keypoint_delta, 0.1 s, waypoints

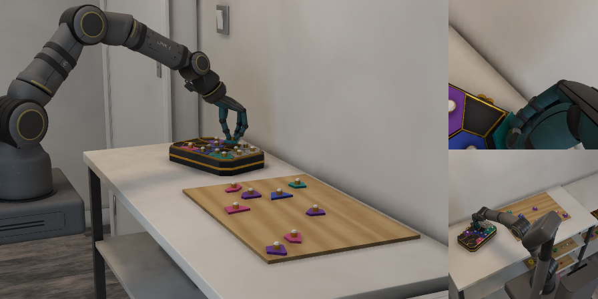R 18 438 1901, 0 100 0, 94 0 33, 5, tips 13 29 105, 18 48 106, 3 46 106. Base. Camera 513, 0 24 97, 100 1 0

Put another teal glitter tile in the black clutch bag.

R501514500506501501496501497t500509497i500494498m500496498 B500500500
